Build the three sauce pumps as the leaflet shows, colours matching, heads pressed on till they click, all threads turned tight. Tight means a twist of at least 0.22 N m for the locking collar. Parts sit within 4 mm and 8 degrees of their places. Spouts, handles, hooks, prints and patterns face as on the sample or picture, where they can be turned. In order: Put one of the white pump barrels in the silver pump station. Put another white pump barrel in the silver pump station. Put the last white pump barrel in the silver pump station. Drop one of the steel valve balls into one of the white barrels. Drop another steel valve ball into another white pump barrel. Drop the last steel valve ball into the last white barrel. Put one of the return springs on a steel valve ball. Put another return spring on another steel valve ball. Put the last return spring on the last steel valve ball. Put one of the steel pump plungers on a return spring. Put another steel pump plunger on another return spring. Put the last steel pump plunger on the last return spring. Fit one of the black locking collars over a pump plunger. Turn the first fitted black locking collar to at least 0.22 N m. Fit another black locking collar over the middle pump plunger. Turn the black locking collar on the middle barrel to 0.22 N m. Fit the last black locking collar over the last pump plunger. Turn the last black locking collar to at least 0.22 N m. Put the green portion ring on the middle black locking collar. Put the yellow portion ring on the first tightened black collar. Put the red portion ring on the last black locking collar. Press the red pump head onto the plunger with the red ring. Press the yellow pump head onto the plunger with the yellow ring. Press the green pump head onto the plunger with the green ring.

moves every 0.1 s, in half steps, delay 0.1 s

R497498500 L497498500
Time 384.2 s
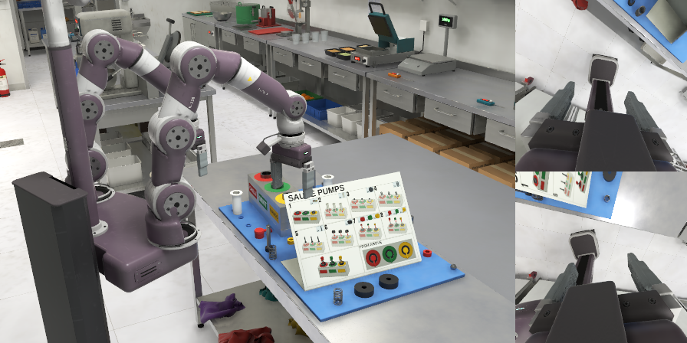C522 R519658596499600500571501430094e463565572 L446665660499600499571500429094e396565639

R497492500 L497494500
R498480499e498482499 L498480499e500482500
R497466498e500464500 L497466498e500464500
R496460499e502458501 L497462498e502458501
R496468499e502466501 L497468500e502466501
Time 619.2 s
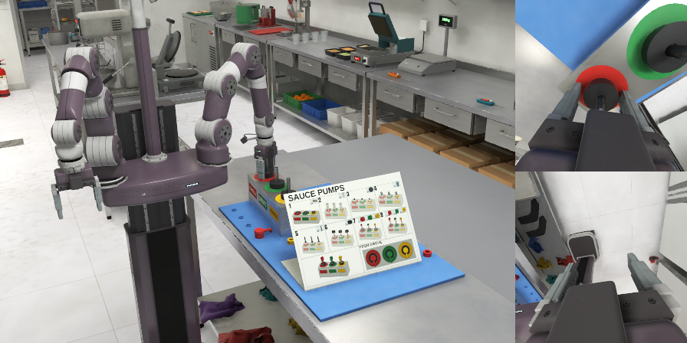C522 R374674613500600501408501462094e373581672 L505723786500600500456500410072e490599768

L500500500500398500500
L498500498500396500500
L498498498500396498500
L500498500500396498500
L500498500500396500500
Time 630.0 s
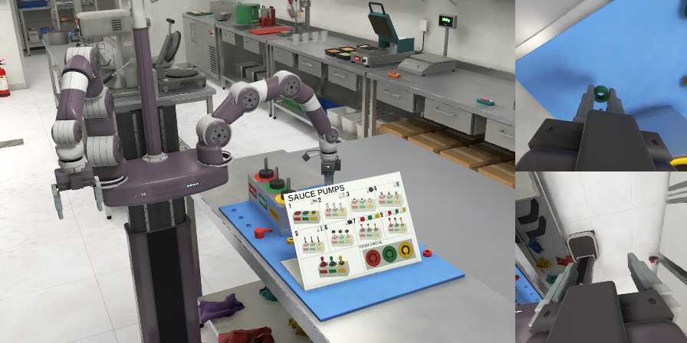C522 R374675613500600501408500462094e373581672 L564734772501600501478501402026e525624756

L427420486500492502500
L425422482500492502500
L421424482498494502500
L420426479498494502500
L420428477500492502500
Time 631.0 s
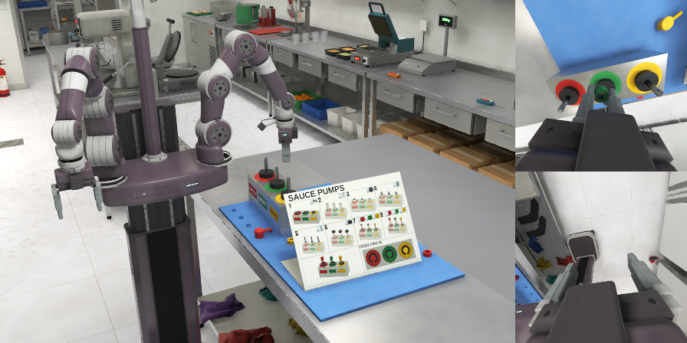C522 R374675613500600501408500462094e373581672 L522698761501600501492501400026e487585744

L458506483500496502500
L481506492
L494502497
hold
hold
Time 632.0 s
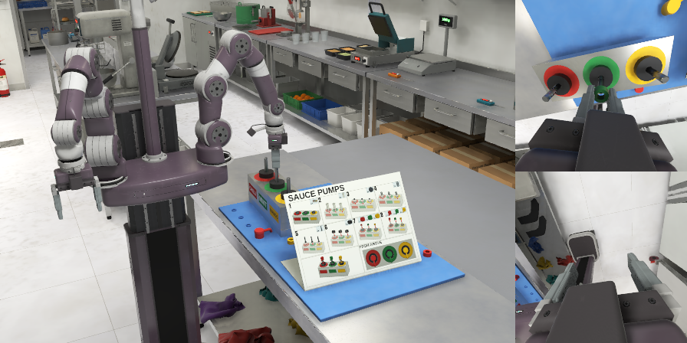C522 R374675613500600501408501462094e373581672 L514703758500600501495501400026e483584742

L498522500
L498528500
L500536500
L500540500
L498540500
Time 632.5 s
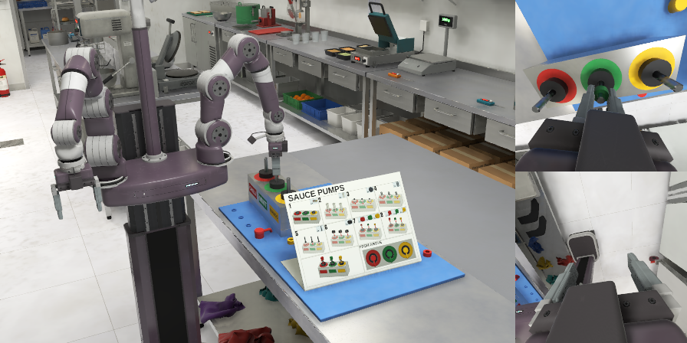C522 R374675613500600501408501462094e373581672 L514711758500600501495501400026e489588746

L498532500
L500524500
L498512498
hold
hold
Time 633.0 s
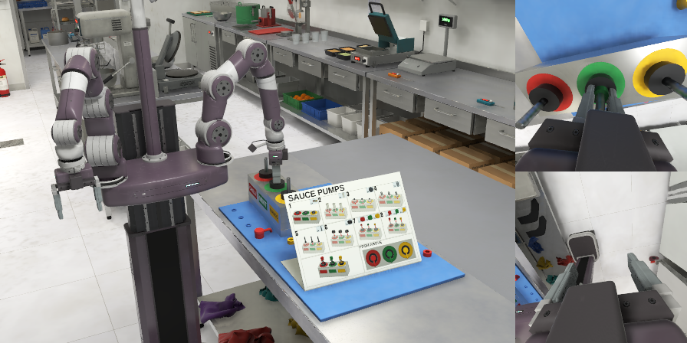C522 R374674613500600501408501462094e373581672 L514718758500600501495501400026e496594749

hold
L500500500500500500517
hold
hold
L498498500
L498494500
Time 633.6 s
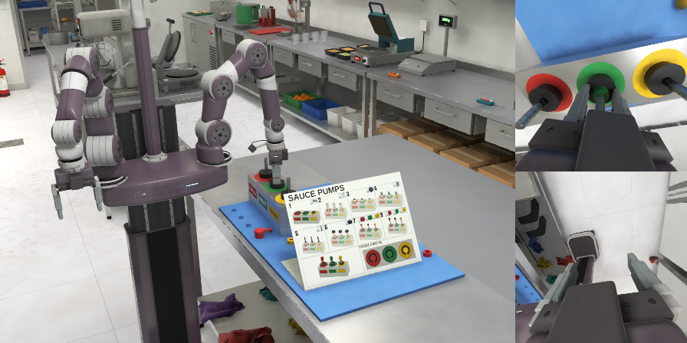C522 R374675613500600501408501462094e373581672 L514718758500600501495501400043e496594749

L498480500
L500462500
L500434500
L498416496
L499420470498506502500
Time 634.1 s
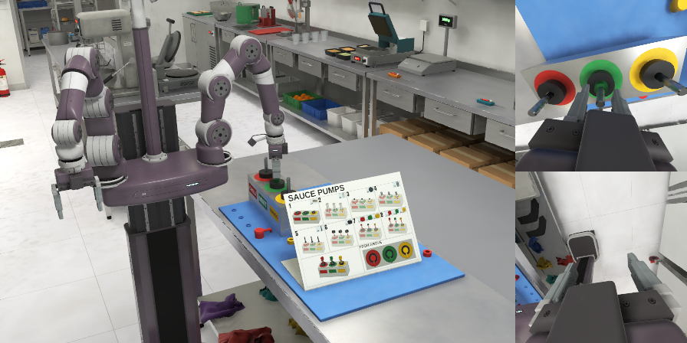C522 R374674613500600501408501462094e373581672 L514710758501600501495501400043e489588745

L503436438498512502505
L505460412500518500500
L507484398498524500505
L509498392498526502500
L511506393498526502504
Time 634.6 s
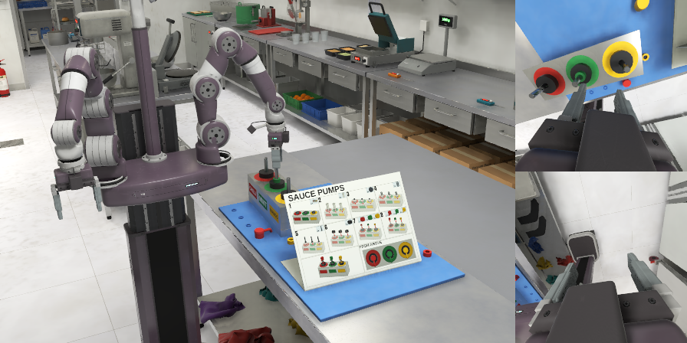C522 R374675613500600501408501462094e373581672 L515695741501600501482501402053e476581733

L517520397496526502500
L522534402496526500500
L524548406496526500500
L523558414496526500500
L517576433496526500500
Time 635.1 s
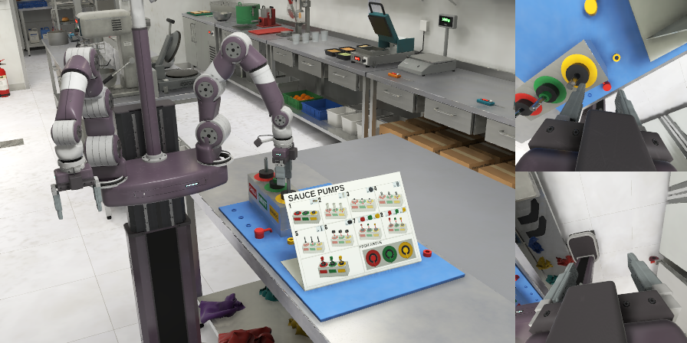C522 R374675613500600501408501462094e373581672 L520702714500600501459501409057e486585723

L511592455498528500500
L507602473498528500500
L504602482496526500500
L501600492498526498500
L498592496498526498500
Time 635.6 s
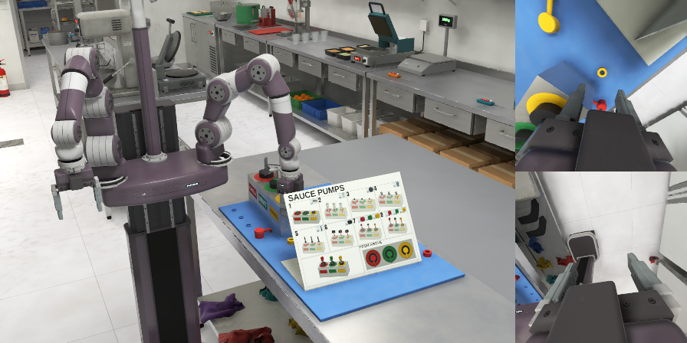C522 R374675612500600501408501462094e373581672 L523727702499600500438500422057e507602710

L498570498498520498500
Re500500498 L498546500498514500500e513546495
L496522502498508500500e500524502
Le498508502
hold
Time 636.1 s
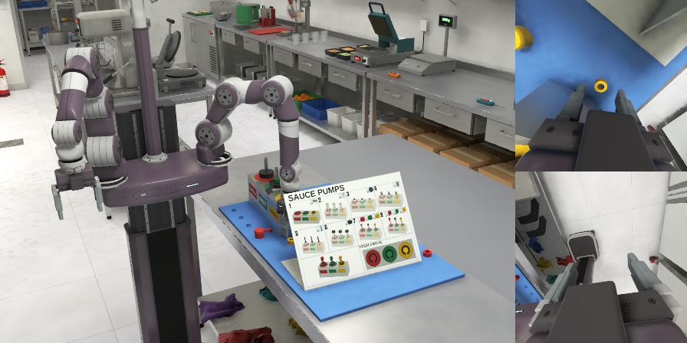C522 R374675613500600501408501462094e373581672 L523744702499600500426500433057e514617706

hold
hold
hold
L500500502
hold
L500498502
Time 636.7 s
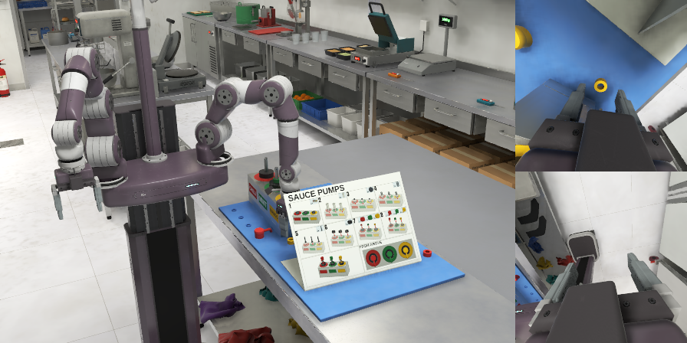C522 R374675613500600501408501462094e373581672 L523744702500600500426500433057e514617706

hold
hold
L496508504500500500500
Re500498500 L493520505e500520502
Re500498498 L496530504e496532504
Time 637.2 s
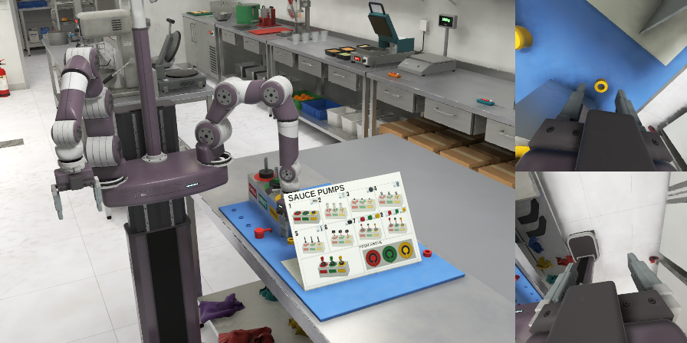C522 R374675613500600501408501462094e373581672 L523744702499600500426500433057e514618706

Re498498498 L498536502e498536502
Re500500496 L498532502e500532500
L498522502e502522498
Le500510500
hold
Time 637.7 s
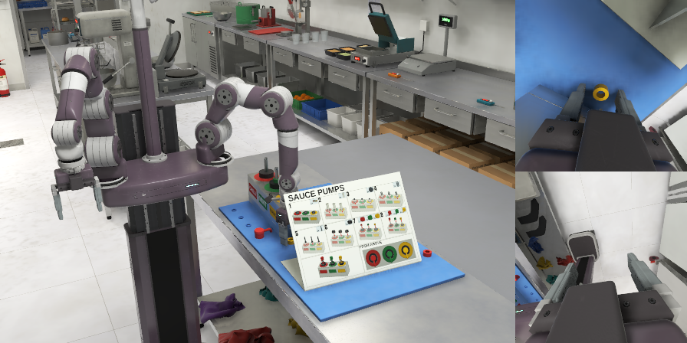C522 R374675613500600501408501462094e373581672 L523753702499600500426500433057e514626707

hold
L498500502500500500465
hold
hold
hold
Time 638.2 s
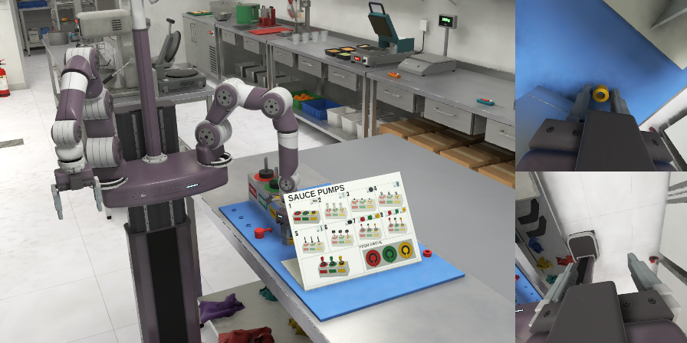C522 R374675613500600501408501462094e373581672 L522753703499600500426500433027e514627707

hold
L498498500500500500494
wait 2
L500498502
Re500500498 L500494502e489498507
L500480502498498500500e485486508
Re500498498 L498462502500494500500e489466505
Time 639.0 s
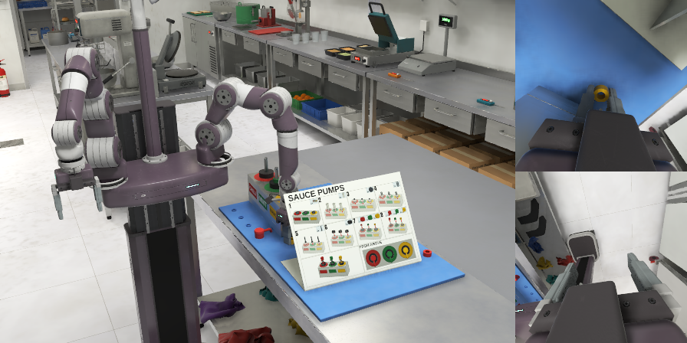C522 R374675612500600501408501462094e373581672 L523752702499600500426500433026e513626707

L498438502500490500500
L497418506500488500500
L499406512500488500500
L500400516500488500500
L501398524500488500500
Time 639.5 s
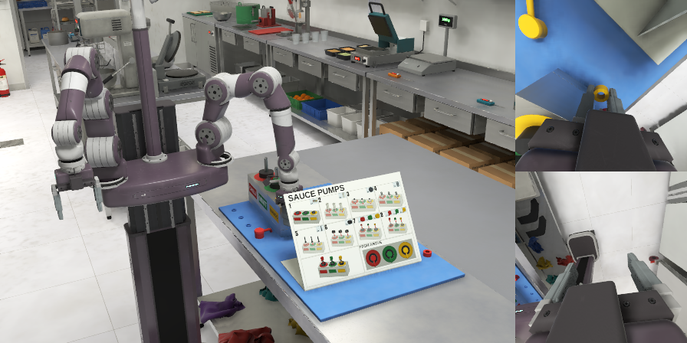C522 R374675612500600501408501462094e373581672 L523732704500600499433500426026e506610711

L503402532502488502500
L504406541502486502500
L503408549502486500500
L498414558502488500500
Re500502500 L495424566502488502500e450454535
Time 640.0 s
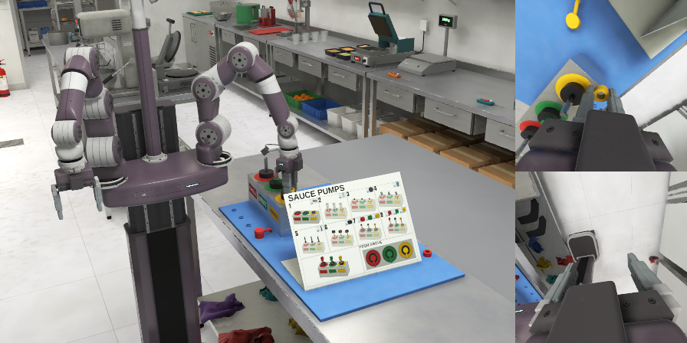C522 R374675613500600501408501462094e373581672 L524707714501600499442500418026e489592722

Re500504500 L496446576502486502500e471464531
L500472578502488500500
L502498559502490500500
L502514534502492500500
L500512516
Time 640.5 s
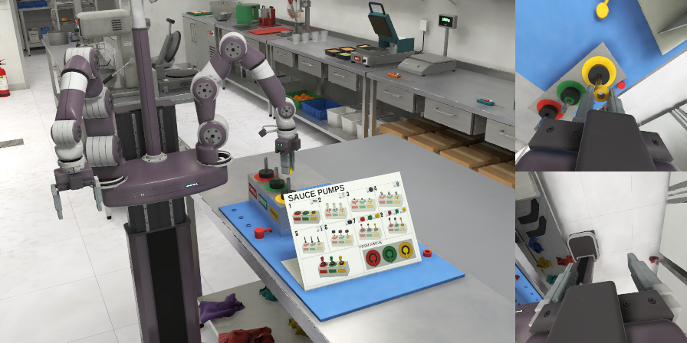C522 R374674613500600501408501462094e373581672 L523698731500600499451499413026e481585730

hold
hold
hold
L498510500
L496520500
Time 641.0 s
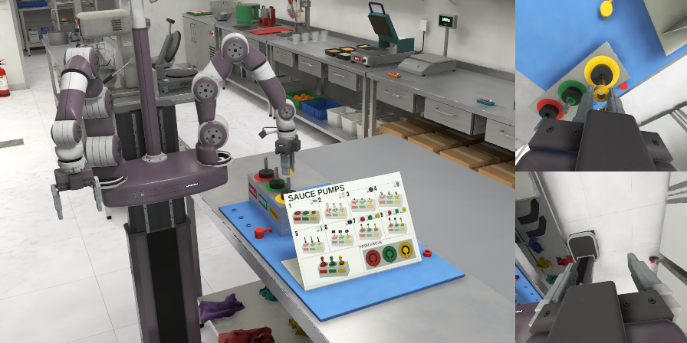C522 R374675613500600501408501462094e373581672 L523699732501600500452500412026e483585731

L498520500
L498516500
L500518500
L498520500
L498528500
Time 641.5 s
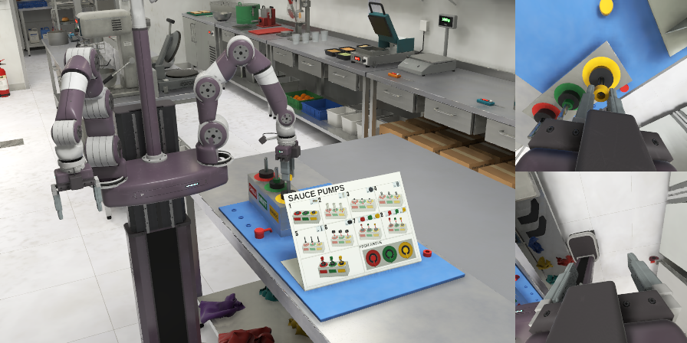C522 R374675613500600501408501462094e373581672 L523705732500600500452500412026e487588731

L500536500
L500540500
L500540500
L498534500
L498524500
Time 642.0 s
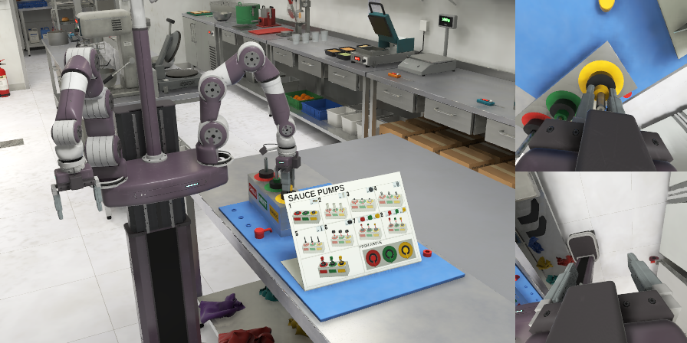C522 R374675613500600501408501462094e373581672 L523716732500600500452500412026e495593731

L498512502
L498502502
hold
hold
L498500500500500500517
L498498500
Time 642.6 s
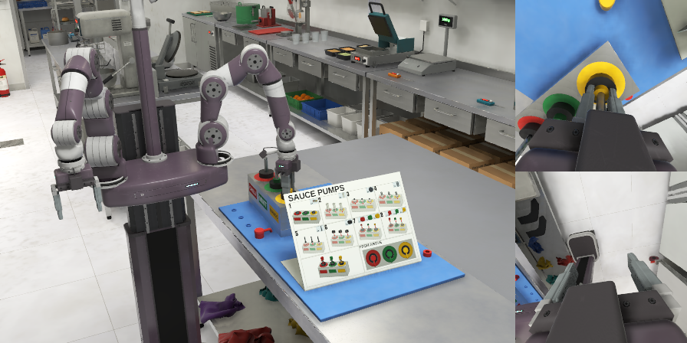C522 R374675613500600501408501462094e373581672 L523718732501600500452500412026e498595731

L500482500
L500462502
L498438502
L500418502500500502506
L509408507500496502500
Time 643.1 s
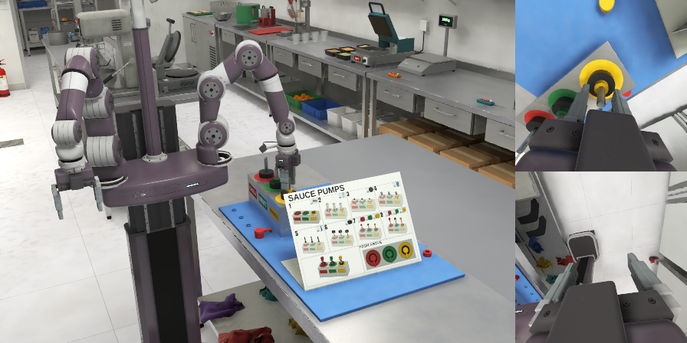C522 R374675613500600501408501462094e373581672 L523710732501600500452500412043e491590731

L524406517500492500509
L541412527500490500500
L553418532500488500500
L555426532500488500500
L549434529500490500500
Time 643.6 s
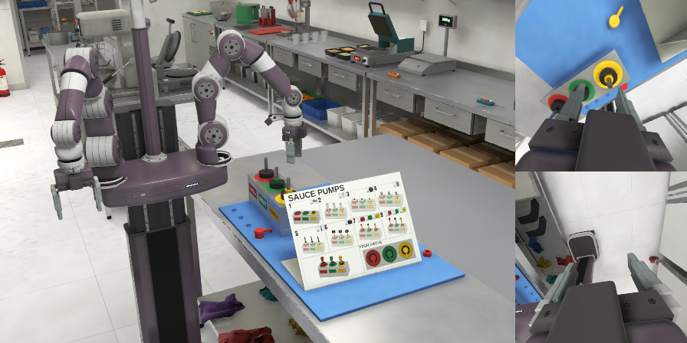C522 R374675613500600501408501462094e373581672 L531686736501600499459500409058e479583732

L538448524500490500500
L524466517500490500500
L511482507
L502494502
hold
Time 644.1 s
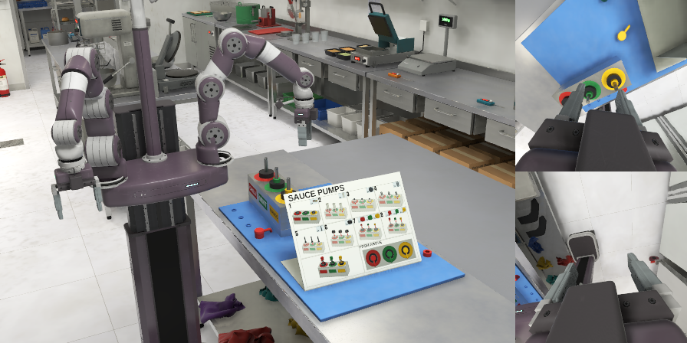C522 R374675613500600501408501462094e373581672 L540675741501600499466500406058e481582733

hold
B502500500
B508500500
B517500500
B525500500
B533500500
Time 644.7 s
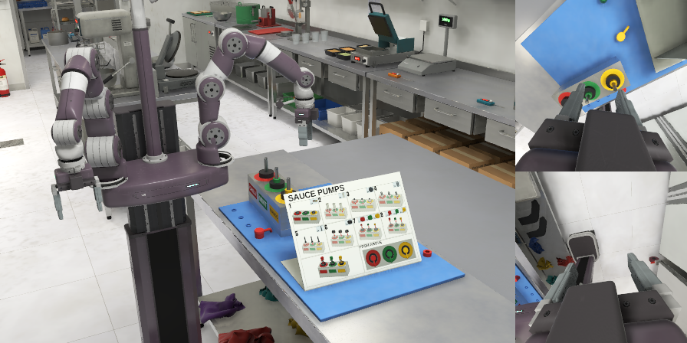C522 R375674611500600500408501462094e374581669 L541674740501600499466499406058e482582730

B542500500
B549500500
B554500500
B559500500
B563499500
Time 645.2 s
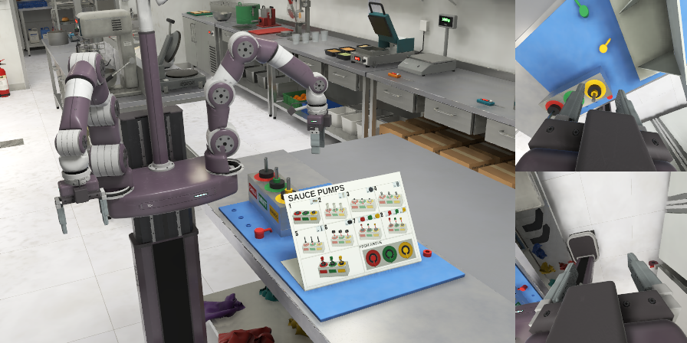C522 R384674588500600501408501462094e383581647 L550674717501600499466500406058e491582708

B565499500
B567500500
B568500500
B567500500
B565500500
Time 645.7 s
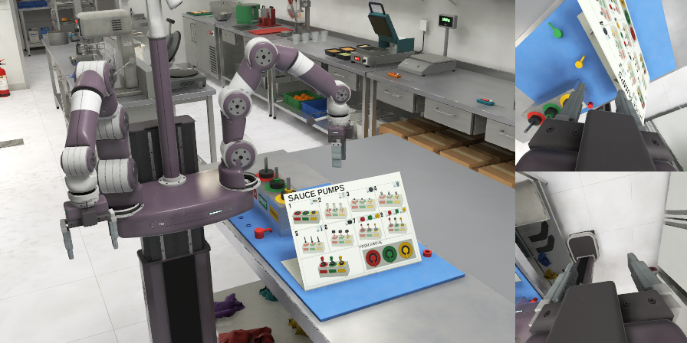C522 R398675555500600501408501462094e397581614 L564674683501600499466500406058e505582675

B562500501
B558500501
B553500500
B548500500
B541500500
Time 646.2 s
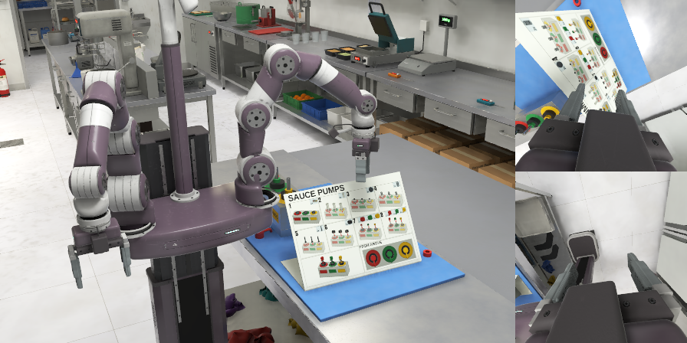C522 R411675524500600501408501461094e410581584 L577675653501600500466500406058e517582645

B532500500
B524499500
B516499500
B508500500
L498498504
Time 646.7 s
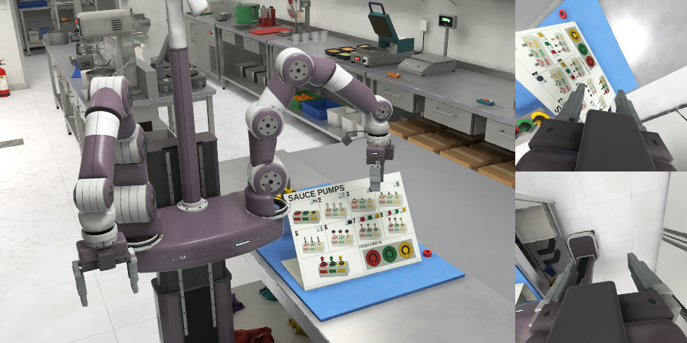C522 R417675508500600501408501461094e416581569 L583675637501600500466500406058e523582630

hold
hold
hold
hold
L512508505500498500500
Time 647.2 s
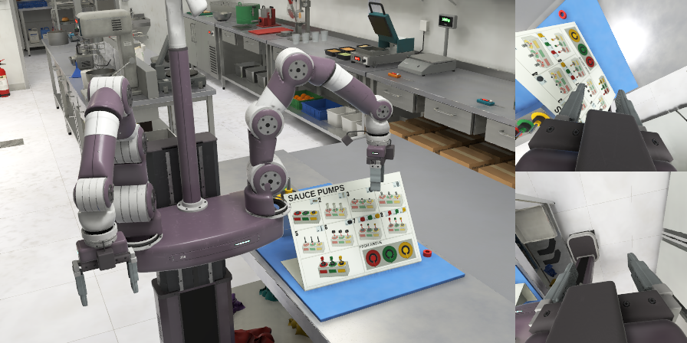C522 R417674509500600501408501461094e416581568 L583674638501600499466500406058e524582629

L526520517500494500500
L545534527500490498500
L560546537500488498500
L568554542500488498500
L572558542500488498500
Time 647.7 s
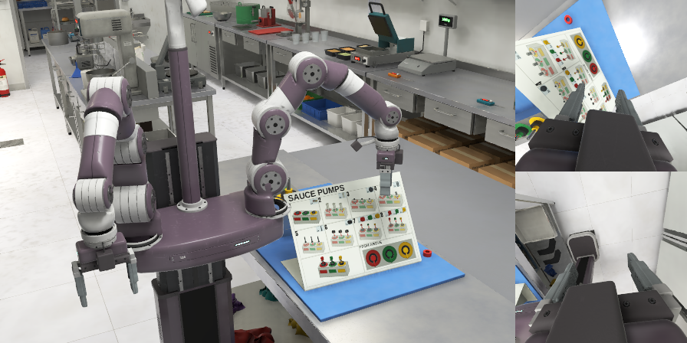C522 R417675508500600501408501461094e416581568 L593681643501600499472500404058e535586632

L572560540500488496500
L572560540500486496500
L570560540500486496500
L568562540500488496500
L566566541500488496500
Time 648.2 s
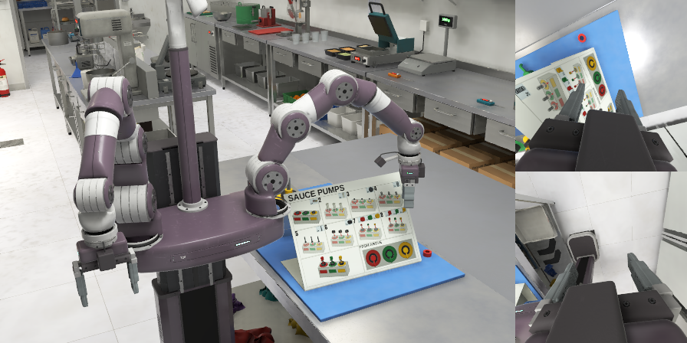C522 R417675508500600501408501461094e416581568 L613698653502600499484499401058e556601640

L564568541502486496500
L558572542502486496500
L550576544500488496500
L536584540500488496500
L525590533502488496500
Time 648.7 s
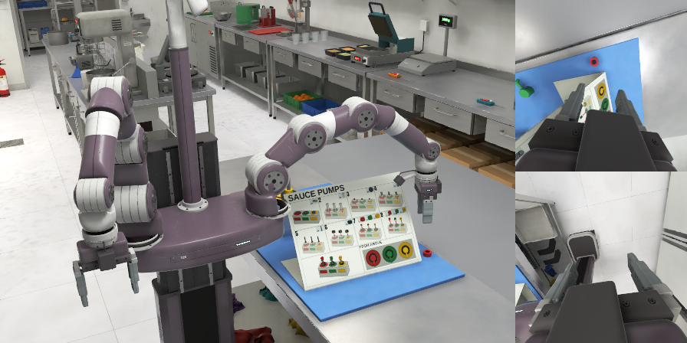C522 R418674508500600501408501461094e416581568 L630718665503600499496499400058e571624648

L514590524503486494500
L506584515500488496500
L501564506500490496500
L500542502502492496500
L498520500
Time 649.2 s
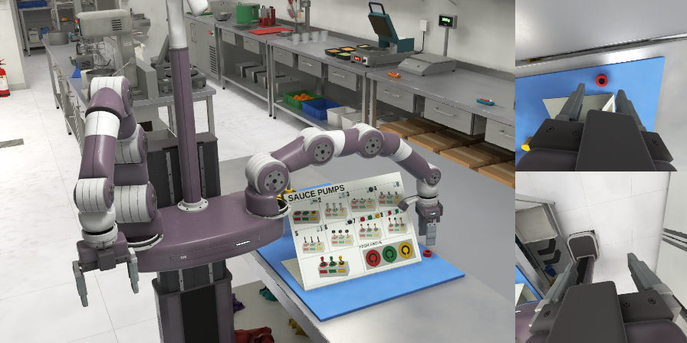C522 R417674509500600501408501461094e416581568 L634741670505600500508500400058e576644652

hold
hold
hold
hold
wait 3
L498506498
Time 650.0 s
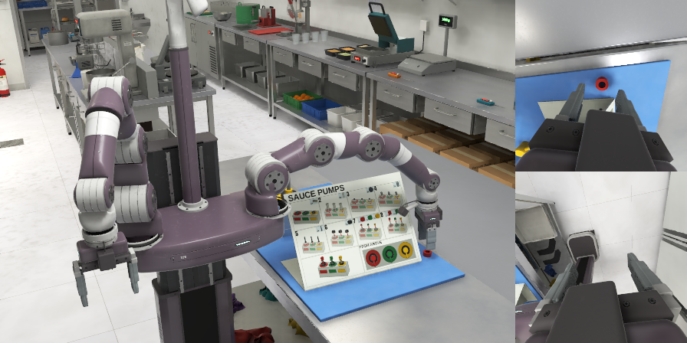C522 R417674509500600501408501461094e416581568 L634744670506600501509501400058e576646652

L498518496
L498530498
L498534500
L498530500
L498522500
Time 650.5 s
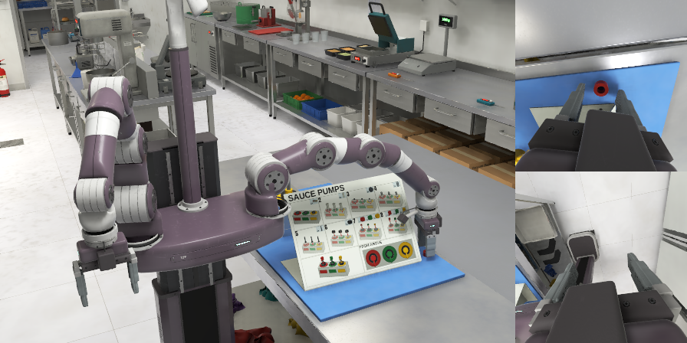C522 R417674509500600501408501461094e416581568 L634751670506600501509501400058e577651652

L498510500
hold
hold
L498498500500500500464
hold
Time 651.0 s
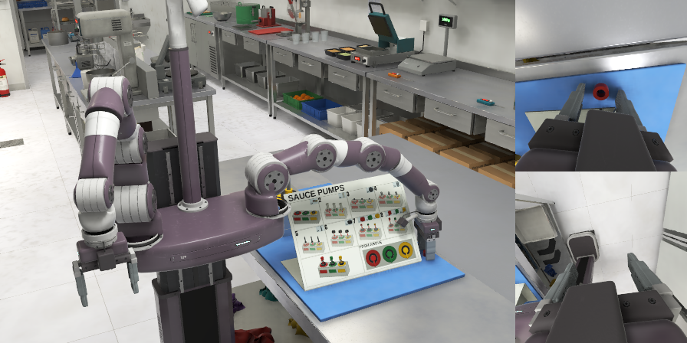C522 R417675509500600501408501461094e416581568 L634753670506600501509501400057e577654652

hold
hold
hold
L498498500500500500493
L498498500500500500504
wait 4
L498478500
L496454500
L496426498
